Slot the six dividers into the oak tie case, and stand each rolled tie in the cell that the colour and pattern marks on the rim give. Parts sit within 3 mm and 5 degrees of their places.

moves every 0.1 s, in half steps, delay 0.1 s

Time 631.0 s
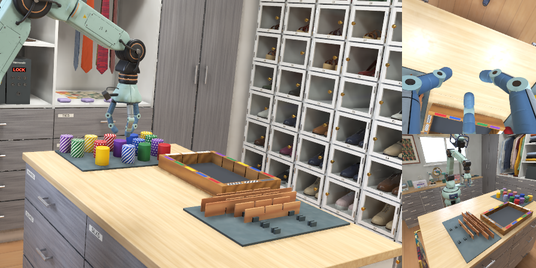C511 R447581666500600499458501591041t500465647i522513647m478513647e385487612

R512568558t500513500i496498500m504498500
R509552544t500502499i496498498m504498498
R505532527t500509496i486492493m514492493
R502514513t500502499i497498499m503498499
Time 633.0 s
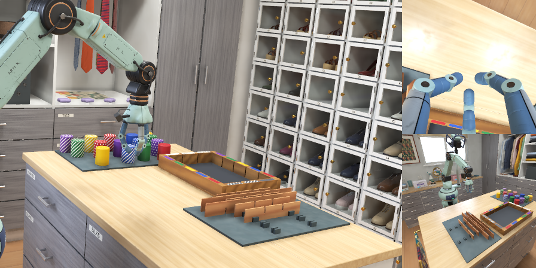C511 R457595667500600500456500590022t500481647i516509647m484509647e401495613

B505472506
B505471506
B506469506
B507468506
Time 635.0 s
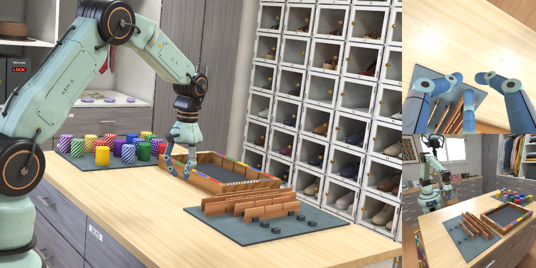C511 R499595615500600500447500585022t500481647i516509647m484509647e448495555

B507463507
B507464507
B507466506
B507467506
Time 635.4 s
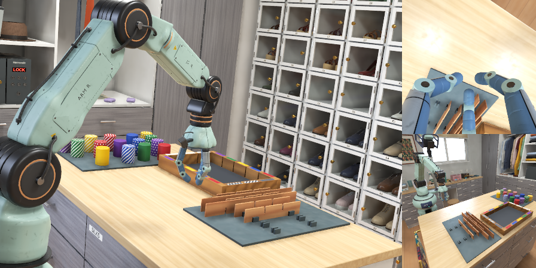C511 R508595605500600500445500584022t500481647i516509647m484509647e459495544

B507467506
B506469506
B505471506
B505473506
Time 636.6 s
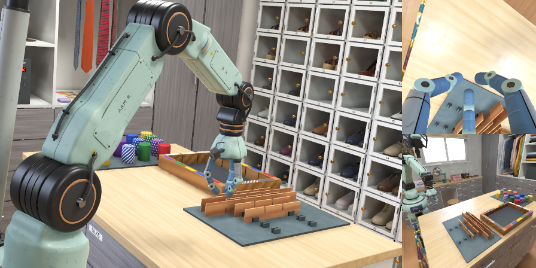C511 R527595585500600500442500581022t500481647i516509647m484509647e481495521

B502491502
B501494501
B501496501
hold
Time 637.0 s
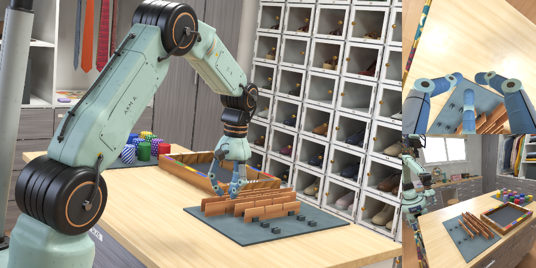C511 R529595583500600500441500581022t500481647i516509647m484509647e484495518

B500498502
B500497505
B500494511
B500491516
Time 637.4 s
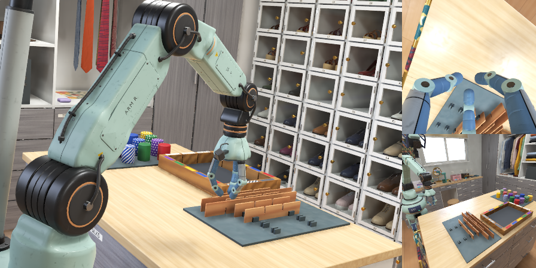C511 R528595583500600500440500580022t500481647i516509647m484509647e484495518

B500488521
B500486525
B500483530
B501481534
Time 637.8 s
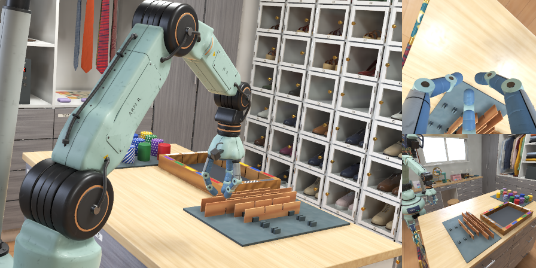C511 R524595583500600500435500576022t500481647i516509647m484509647e485495516

B501478539
B501476543
B501474547
B501472550
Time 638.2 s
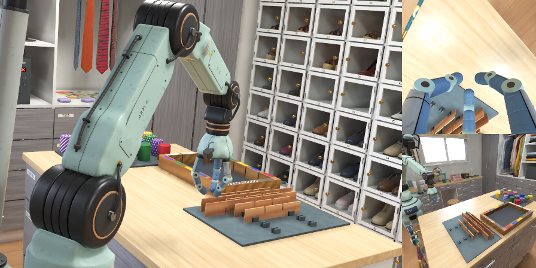C511 R517595584500600500426500567022t500481647i516509647m484509647e486495512

B502470554
B502469556
B502467560
B502466562
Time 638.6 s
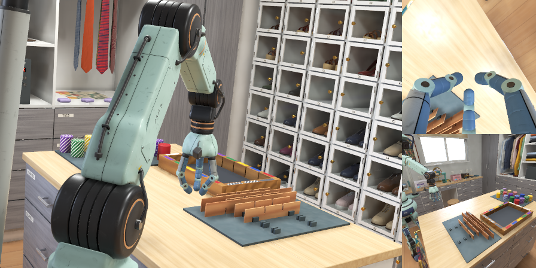C511 R507595583500600500416500554022t500481647i516509647m484509647e488495507

B502465564
B502463566
B502462568
B502461570
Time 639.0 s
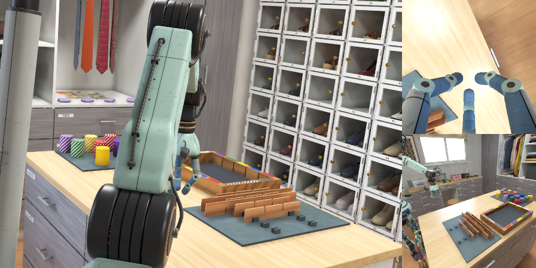C511 R495595580500600500407500536022t500481647i516509647m484509647e491495502

B503461570
B503461571
B503461571
B502461570
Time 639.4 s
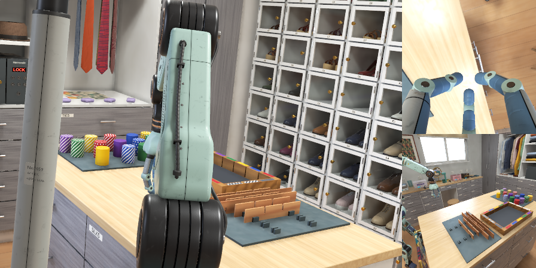C511 R483595573500600500401500515022t500481647i516509647m484509647e496495497

B502461571
B502462569
B503462568
B503463567
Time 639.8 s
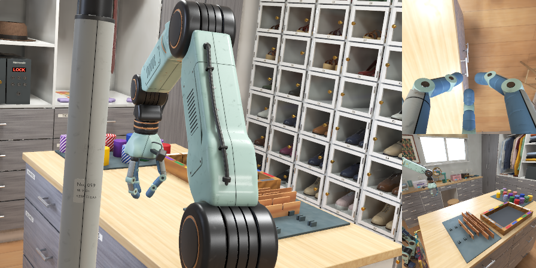C511 R473595565500600500400500494022t500481647i516509647m484509647e502495493

B502464565
B502465563
B502466560
B502468557
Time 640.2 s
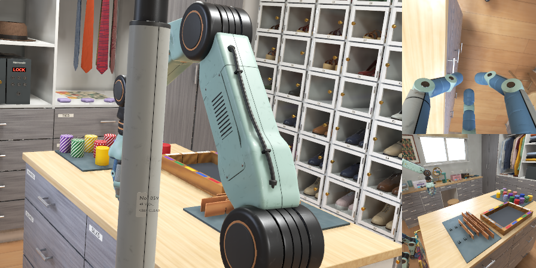C511 R465595555500600501403500474022t500481647i516509647m484509647e509495491

B501470554
B501472551
B501474548
B501476543
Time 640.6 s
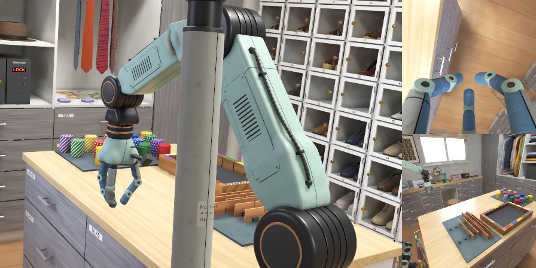C511 R461595546500600500409500458022t500481647i516509647m484509647e514495490

B501478540
B501480536
B500483531
B500485527
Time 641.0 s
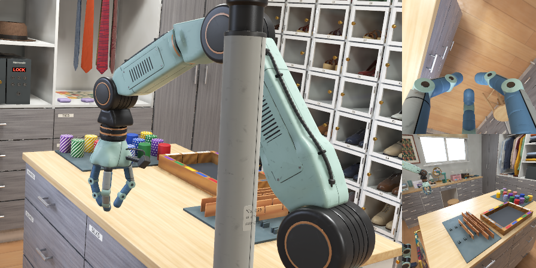C511 R458595540500600500415500448022t500481647i516509647m484509647e518495490

B500488522
B500490518
B500493513
B500496508
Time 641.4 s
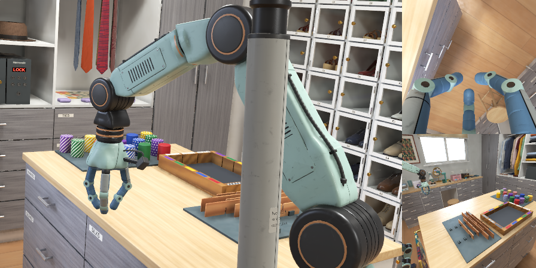C511 R457595536500600500418500443022t500481647i516509647m484509647e521495490

hold
B500499500
B500497499
B500495500
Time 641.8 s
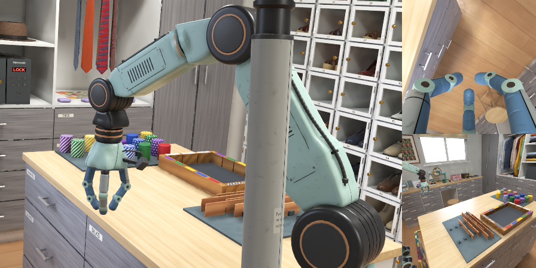C511 R457595535500600500419500442022t500481647i516509647m484509647e521495490

B500493500
B500491500
B500490500
B500488500
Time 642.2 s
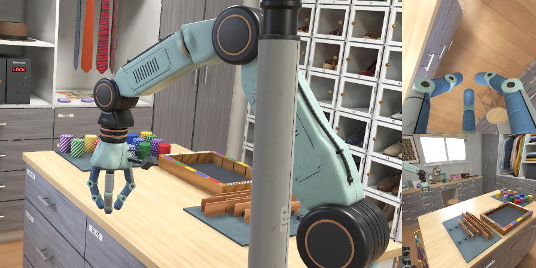C511 R460595537500600500419500442022t500481647i516509647m484509647e524495492

B500486500
B500485500
B500483500
B500481500
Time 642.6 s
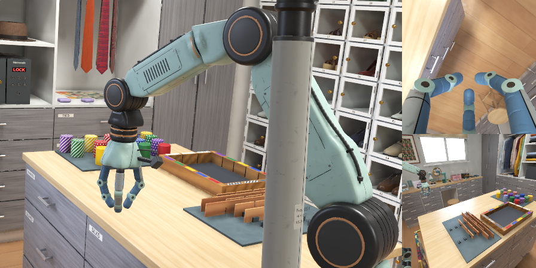C511 R465595541500600500419500442022t500481647i516509647m484509647e528495495

B500479500
B500477500
B500476501
B500475501
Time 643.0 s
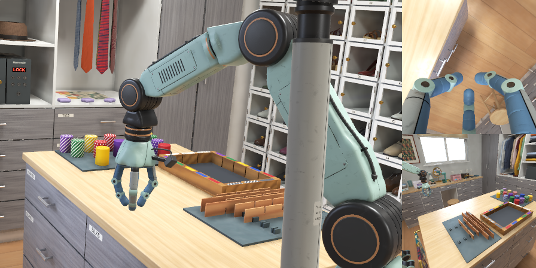C511 R473595546500600500419500442022t500481647i516509647m484509647e536495500

B500473500
B500472500
B500471500
B500470500
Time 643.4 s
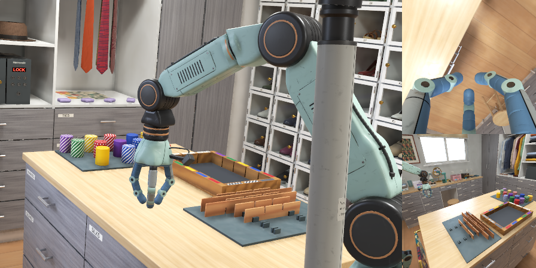C511 R482595553500600500419500442022t500481647i516509647m484509647e545495507

B500468500
B500467500
B500466500
B500465500
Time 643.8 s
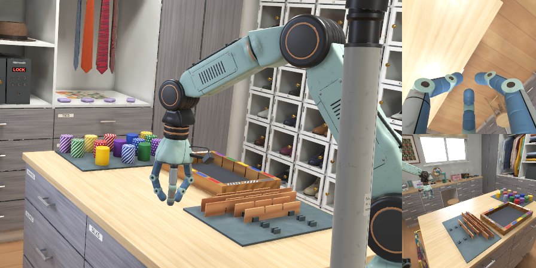C511 R494595562500600500419500442022t500481647i516509647m484509647e557495515

B500463500
B500463500
B500463500
B500463500
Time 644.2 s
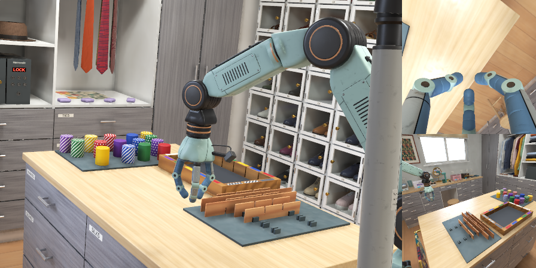C511 R507595571500600500419500442022t500481647i516509647m484509647e570495524

B500461500
B500461500
B500460500
B500460501
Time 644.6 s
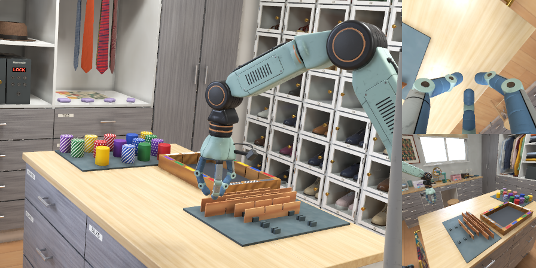C511 R521595581500600500419500442022t500481647i516509647m484509647e583495534

B500460501
B500460500
B500459500
B500460500
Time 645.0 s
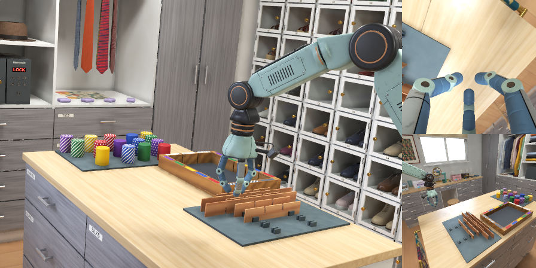C511 R535595591500600500419500442022t500481647i516509647m484509647e598495545

B500460500
B500460500
B500461500
B500461500
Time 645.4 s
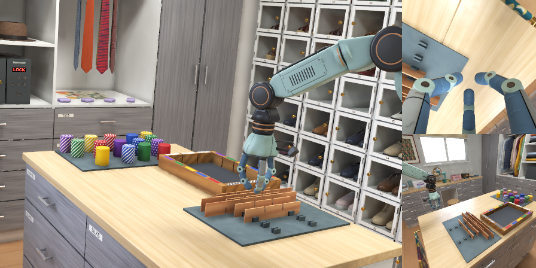C511 R550595601500600500419500442022t500481647i516509647m484509647e612495555

B500461500
B500462500
B500462500
B500463500
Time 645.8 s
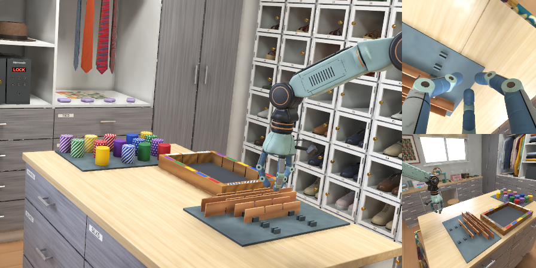C511 R564595611500600500419500442022t500481647i516509647m484509647e626495565

B500464500
B500464500
B500466501
B500466501
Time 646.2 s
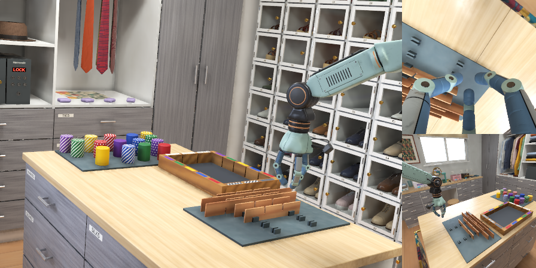C511 R577595621500600500419500442022t500481647i516509647m484509647e639495574

B500467500
B500469500
B500471500
B500472500
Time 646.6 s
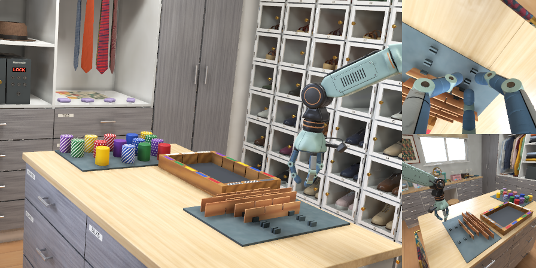C511 R588595629500600500419500441022t500481647i516509647m484509647e651495583

B500473500
B500474500
B500476500
B500477500
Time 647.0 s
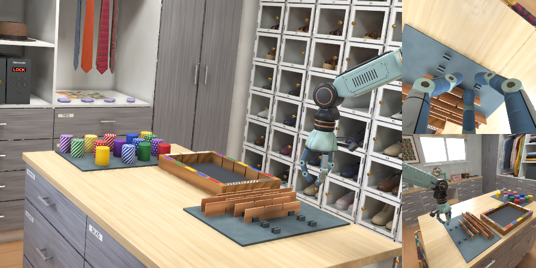C511 R598595636500600500419500441022t500481647i516509647m484509647e661495590

B500479500
B500481500
B500483500
B500484500
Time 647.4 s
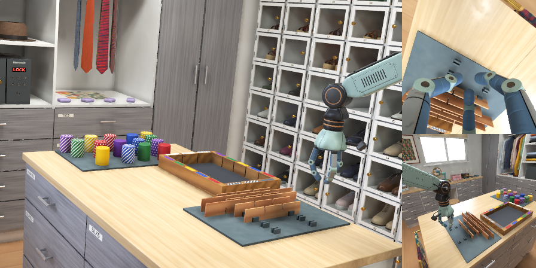C511 R605595641500600500419500441022t500481647i516509647m484509647e668495595

B500486500
B500488500
B500489500
B500491500
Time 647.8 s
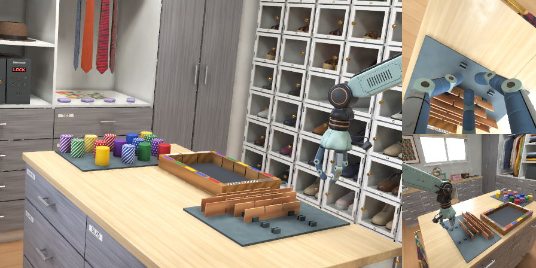C511 R610595644500600500419500441022t500481647i516509647m484509647e673495599

B500493500
B500495500
B500497500
hold
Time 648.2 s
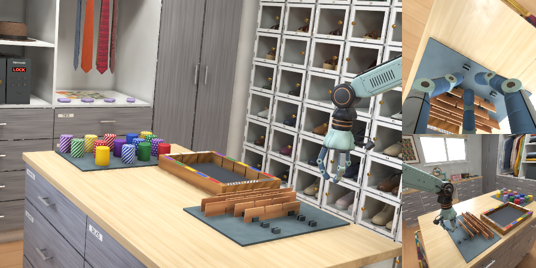C511 R612595646500600500419500441022t500481647i516509647m484509647e676495601

B500499502
B500496507
B501493512
B501491517
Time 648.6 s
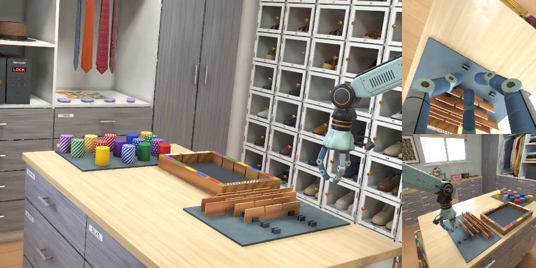C511 R612595645500600500420500440022t500481647i516509647m484509647e676495601

B500488521
B500485526
B500483532
B501481536
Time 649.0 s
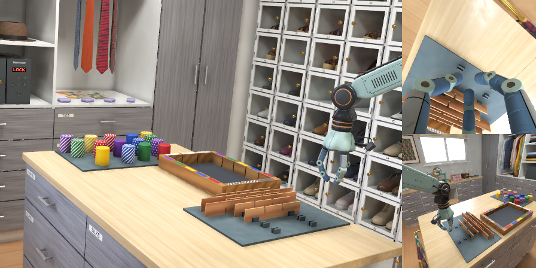C511 R611595641500600500424500435022t500481647i516509647m484509647e678495602

B501478540
B501476543
B501474547
B501472552
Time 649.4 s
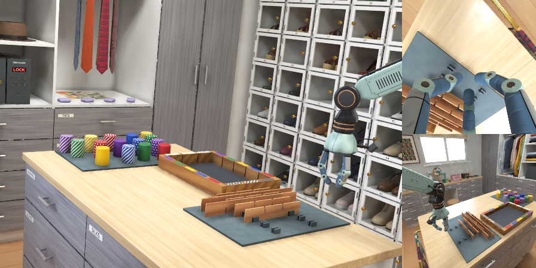C511 R611595633500600500433500426022t500481647i516509647m484509647e682495602

B502470556
B502468559
B502467561
B502466563
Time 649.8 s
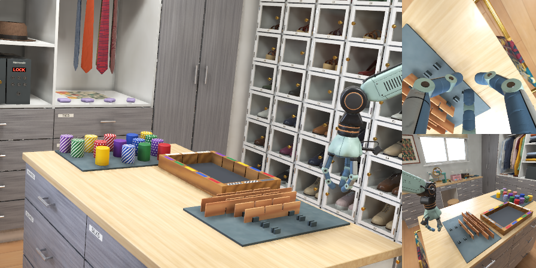C511 R611595622500600500447500415022t500481647i516509647m484509647e687495604

B502465565
B502464567
B502463568
B503461571
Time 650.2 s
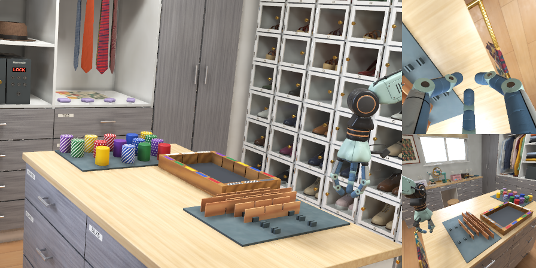C511 R615595610500600500465500406022t500481647i516509647m484509647e692495608

B503461572
B503461573
B502461573
B502461571
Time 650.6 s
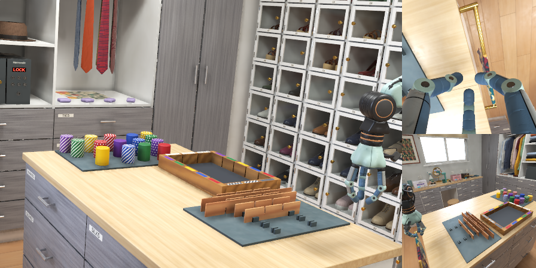C511 R621595598500600500487500401022t500481647i516509647m484509647e697495613

B502461571
B503461571
B503463569
B502463568
